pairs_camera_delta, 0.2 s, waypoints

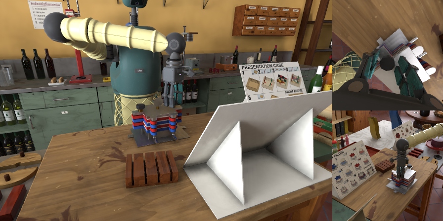R 31 -41 793, -1 93 37, -59 29 -75, 50. Base. Camera 388, 0 -93 -36

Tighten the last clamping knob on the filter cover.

position x=+0 y=-5 z=-1 rotation rx=+0.0 ry=+0.3 rz=+0.1 | base forward=+0 left=+0 turn_left=+0.0
